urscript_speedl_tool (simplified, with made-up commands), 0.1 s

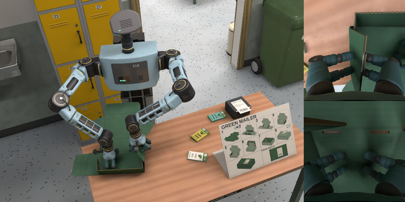R -342 1425 1112, 0 100 0, -1 0 100, 37, tips 19 -26 111, 19 27 111, -19 27 111, -19 -26 111. L -162 1318 1104, 12 99 0, -99 12 -1, 1, tips 18 9 107, 19 -8 105, -19 -8 105, -19 9 107. Base. Camera 2223, -5 65 75, 100 8 0

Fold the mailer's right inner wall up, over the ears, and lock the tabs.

right: speedl(in_tool([0.000, 0.000, 0.000, 0.00, 0.00, 0.00]), a=5)
right: rq_move(155)
right: set_thumb([0.000, 0.000, 0.000])
right: set_index([0.000, 0.000, 0.000])
right: set_middle([0.000, 0.000, 0.000])
right: set_ring([0.000, 0.000, 0.000])
left: speedl(in_tool([0.000, 0.000, 0.000, 0.00, 0.00, 0.00]), a=5)
left: rq_move(244)
left: set_thumb([0.000, 0.000, 0.000])
left: set_index([0.000, 0.000, 0.000])
left: set_middle([0.000, 0.000, 0.000])
left: set_ring([0.000, 0.000, 0.000])
set_base([0.000, 0.000, 0.00])
